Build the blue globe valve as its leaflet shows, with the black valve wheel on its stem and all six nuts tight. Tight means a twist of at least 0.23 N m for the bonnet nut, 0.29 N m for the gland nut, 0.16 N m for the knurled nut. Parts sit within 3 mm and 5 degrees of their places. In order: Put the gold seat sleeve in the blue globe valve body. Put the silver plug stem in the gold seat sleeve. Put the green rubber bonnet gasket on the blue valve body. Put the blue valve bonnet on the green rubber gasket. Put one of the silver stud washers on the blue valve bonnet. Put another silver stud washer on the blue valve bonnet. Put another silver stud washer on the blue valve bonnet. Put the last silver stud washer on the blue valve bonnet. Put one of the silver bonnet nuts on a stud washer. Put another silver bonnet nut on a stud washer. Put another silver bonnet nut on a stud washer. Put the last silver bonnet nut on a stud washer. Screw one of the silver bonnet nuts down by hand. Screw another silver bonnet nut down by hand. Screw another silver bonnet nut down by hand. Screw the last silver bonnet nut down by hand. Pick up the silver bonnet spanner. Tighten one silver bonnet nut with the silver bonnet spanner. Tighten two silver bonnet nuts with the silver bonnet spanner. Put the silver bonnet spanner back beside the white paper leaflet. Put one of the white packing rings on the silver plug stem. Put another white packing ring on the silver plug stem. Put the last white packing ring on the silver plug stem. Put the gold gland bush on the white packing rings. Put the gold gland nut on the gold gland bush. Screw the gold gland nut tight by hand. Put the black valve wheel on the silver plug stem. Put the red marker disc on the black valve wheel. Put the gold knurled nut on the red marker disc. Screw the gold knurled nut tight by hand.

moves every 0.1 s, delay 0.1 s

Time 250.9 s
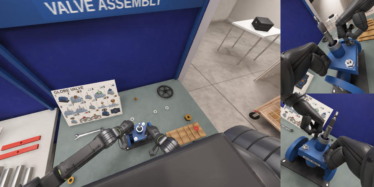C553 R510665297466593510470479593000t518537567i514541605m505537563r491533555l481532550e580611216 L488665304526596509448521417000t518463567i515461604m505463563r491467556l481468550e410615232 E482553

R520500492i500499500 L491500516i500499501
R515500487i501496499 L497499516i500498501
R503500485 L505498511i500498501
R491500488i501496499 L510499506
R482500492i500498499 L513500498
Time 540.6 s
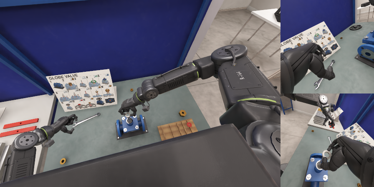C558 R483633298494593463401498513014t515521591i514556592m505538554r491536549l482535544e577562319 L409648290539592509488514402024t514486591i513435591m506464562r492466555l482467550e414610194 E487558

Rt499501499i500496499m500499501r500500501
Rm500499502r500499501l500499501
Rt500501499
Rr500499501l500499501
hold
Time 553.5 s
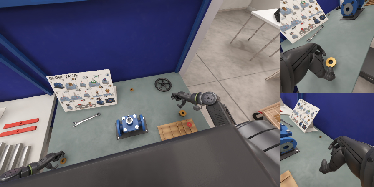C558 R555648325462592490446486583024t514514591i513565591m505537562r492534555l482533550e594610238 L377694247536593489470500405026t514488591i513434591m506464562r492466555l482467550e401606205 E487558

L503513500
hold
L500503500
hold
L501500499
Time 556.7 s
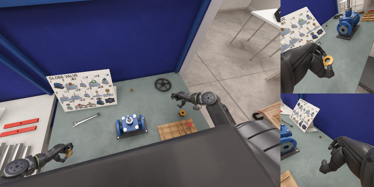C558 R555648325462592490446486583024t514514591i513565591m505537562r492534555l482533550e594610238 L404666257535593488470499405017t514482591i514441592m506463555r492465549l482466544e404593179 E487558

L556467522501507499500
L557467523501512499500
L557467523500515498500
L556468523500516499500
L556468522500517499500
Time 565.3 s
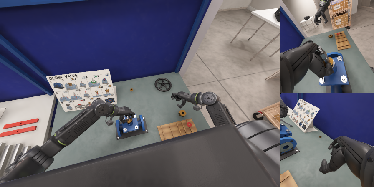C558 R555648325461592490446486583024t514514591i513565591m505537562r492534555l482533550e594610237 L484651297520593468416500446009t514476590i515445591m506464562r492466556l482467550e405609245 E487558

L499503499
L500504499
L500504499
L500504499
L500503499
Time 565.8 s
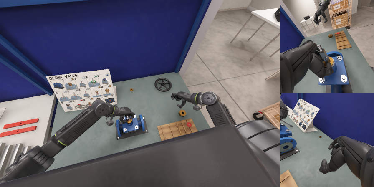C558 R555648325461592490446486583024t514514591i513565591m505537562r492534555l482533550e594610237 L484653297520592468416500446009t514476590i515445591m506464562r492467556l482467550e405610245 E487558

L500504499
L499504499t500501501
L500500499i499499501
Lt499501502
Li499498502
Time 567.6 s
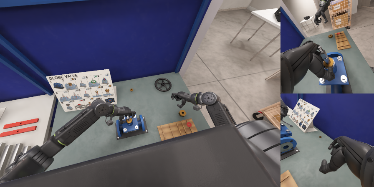C558 R555648325461592490446486583024t514514591i513565591m505537562r492534555l482533550e594610237 L484651297520593468416500446026t513487590i513434591m506464562r492467556l482467550e405609245 E487558

L493492509
L486485519
L473479525501498500500
L464477521501495500500
L458476500502484499500
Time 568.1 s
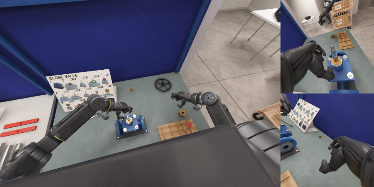C558 R555648325461592490446486583024t514514591i513565591m505537562r492534555l482533550e594610237 L477647304521593469416500445025t513487590i513434591m506464562r492467556l482467550e403607248 E487558

L456476476504473498500
L451475464505466497500
L447475465506463496500
L442475474505463496500
L441477482505464497500
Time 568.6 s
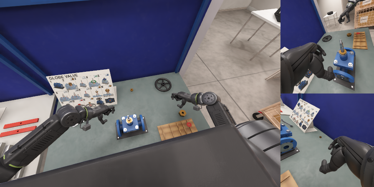C558 R556648325461592490446486583024t514514591i513565591m505537562r492534555l482533550e594610238 L457636296534593487448507415025t513487590i513434591m506464562r492467556l482467550e386595226 E487558

L442478488504468497500
L444479490504472498500
L452482492503482498500e480422492
L468486494e487443499
L478489496e496471494
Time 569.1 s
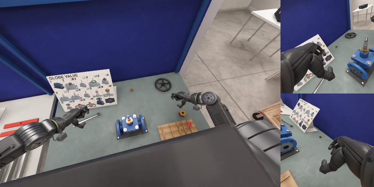C558 R555648325461592490446486583024t514514591i513565591m505537562r492534555l482533550e594610238 L432627292538592508488514402025t513487590i513434591m506464562r492467556l482467550e374565208 E487558

L479490497e504494483
L474490497e507502475
L466488496e510506470
L459485495e514513467
L462485495e515518470
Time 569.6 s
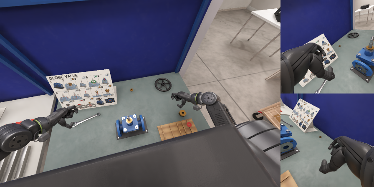C558 R555648325461592490446486583024t514514591i513565591m505537562r492534555l482533550e594610238 L420623291539592508489514402025t513487590i513434591m506464562r492467556l482467550e375558201 E487558

L470487496e514521477
L481492497e510517486
L489496498e507513493
hold
hold
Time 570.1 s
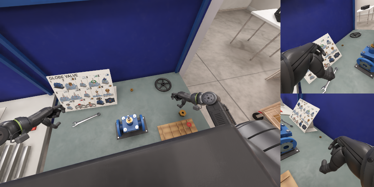C558 R556648325462592490446486583024t514514591i513565591m505537562r492534555l482533550e595610238 L409618290539592508488514402025t513487590i513434591m506464562r492467556l482467550e380566192 E487558

L500499500
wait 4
L502500500
hold
hold
hold
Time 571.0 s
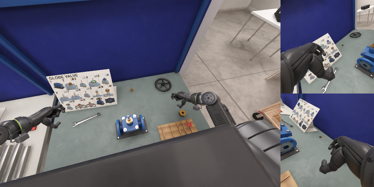C558 R555648325462592490446486583024t514514591i513565591m505537562r492534555l482533550e594610238 L409618290539592508488514402025t513487590i513434591m506464562r492467556l482467550e381566192 E487558

hold
Rt500499502i500502504m500500503
Rt500494509i501509511m499503517
Rt502485513i502518512m498517534
Rt499479509i504519507m500545537
Rt499484503i505510502m501545523
Ri505504500m502534507
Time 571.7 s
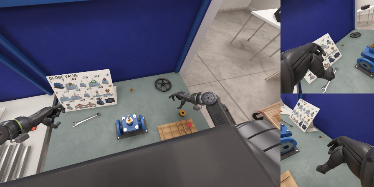C558 R555648325462592490446486583068t514496604i516586604m504566603r492534555l482533550e594610238 L409618290539592508488514402025t513487590i513434591m506464562r492467556l482467550e381566192 E487558

Rt499496499i503502500m501515500
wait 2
Rm500501500
hold
R503501499t500509502i500497501m500496500
R511508500499498499500t500510502i500492501m500490500
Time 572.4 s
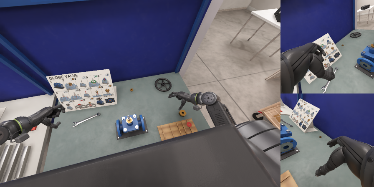C558 R556648325462592490446486583081t512490603i520589604m505589605r492534555l482533550e594610238 L409618290539592508488514402025t513487590i513434591m506464562r492467556l482467550e381566192 E487558

R521516500498496499500t500509501i500488501m500488500
R531525501497493498500t500505500i500496500m500495500
R538532501497492497500t500504500i500497500m500496500
R542536501497491496500i500499500
R542538501497491496500t500507501i500496500m500495500r500500498l500500498
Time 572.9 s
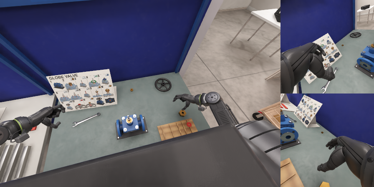C558 R567658325465592484438490578064t513502605i520578606m505578605r492534555l482533550e597609242 L409618290539592508488514402025t513487590i513434591m506464562r492467556l482467550e381566192 E487558

R539540501496491496500t500501500i500501500m500499500r500499500l501500500e509493530
R534542500496491496500t500504500i500499500m500498500e506494533
R527541500497492496500t500497499m500501500r500500501l500500501
R519538500498493497500
R512531500498495497500t500497500
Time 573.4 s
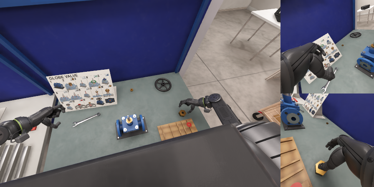C558 R582676325472592475428497570059t512504605i520576606m505575605r492534555l482533550e599607255 L409618290539592508488514402025t513487590i513434591m506464562r492467556l482467550e380566192 E487558

R506524500
R503515499
R501508499500499499500
hold
R500501499
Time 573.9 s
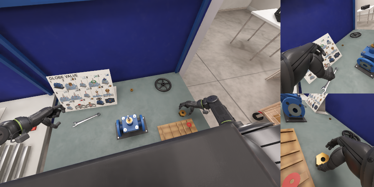C558 R584684325474593472425500567061t512502605i520576606m505576605r492534555l482533550e596609262 L409619290539592508488514402025t513487590i513434591m506464562r492467556l482467550e380566192 E487558

hold
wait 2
R500507499
R501514499
R501519500500501499500
R501520500
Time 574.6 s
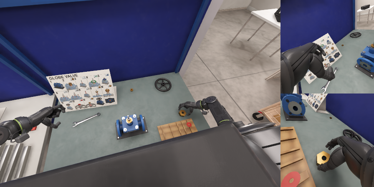C558 R584688325475593472425500566061t512502605i520576606m505576605r492534555l482533550e594610264 L409619290539592508488514402025t513487590i513434591m506464562r492467556l482467550e380566192 E487558

R500517500
R500513499
R500507499
hold
hold
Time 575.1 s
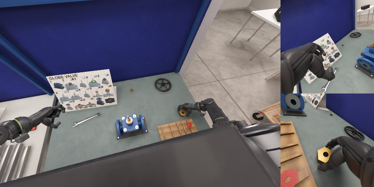C558 R584694325475593472426500567061t512502605i520576606m505576605r492534555l482533550e590610270 L409619290539592508488514402025t513487590i513434591m506464562r492467556l482467550e381566192 E487558

hold
Rt500505500i500496500m500494500
Rt500510500i500490500m500489500
Rt500511500i500490500m500488500
Rt500510500i500489500m500495500
Rt500502500i500501500m500499500
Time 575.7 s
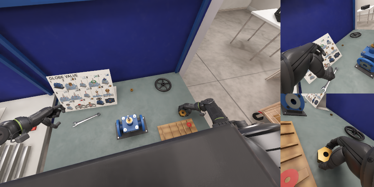C558 R584694325475593472426500567047t513508605i520568606m505568606r492534555l482533550e590611270 L409619290539592508488514402025t513487590i513434591m506464562r492467556l482467550e380566192 E487558

Rt501508499i500500499m500496499r500500498l500500499
Rt501514498i499496499m500493498l501500498
Rt501515498r500500497
Rt500516498i499492499m500490498l501500498
Rr500500498l500500498
Rr500500498l500500498
Rt501516498r500500498l500500498
hold
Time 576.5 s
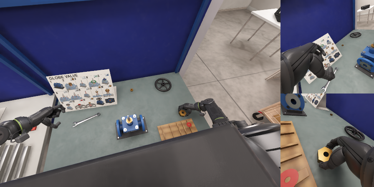C558 R584694325475593472426500567045t513510605i520567605m505568605r492534551l482533546e590611270 L409619290539592508488514402025t513487590i513434591m506464562r492467556l482467550e380566192 E487558

Rr500500498l500501498
R501493499
R501482500500498500500
R498467499500495500500m500490498r500501499l500501499e521491480
R493452498500489500500e533481480
R480447494500484501500e537474484
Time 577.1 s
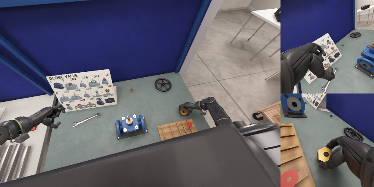C558 R584689325476593472424501565045t513510605i520567605m505568605r492534549l482534544e593609266 L409619290539592508488514402025t513487590i513434591m506464562r492467556l482467550e380566192 E487558

R466449490500481501500e535471491
R454454486499481502500r500501499e525476495
R448458485499481502500e519479502
R446460484499481502500e514482509
R445462484499480501500e509485514
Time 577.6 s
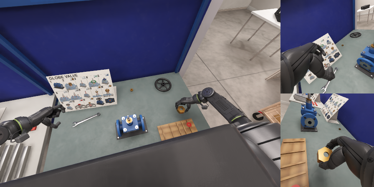C558 R570668322485593467410501543045t513510605i520567605m505567605r492535547l482535543e607599261 L409618290539592508488514402025t513487590i513434591m506464562r492467556l482467550e380566192 E487558

R445463484499480501500e506486520
R445463485500481501500e502487525
R446463485500481501500e500486531
R445462485500481501500e495487535
R446462485499481501500e490489539
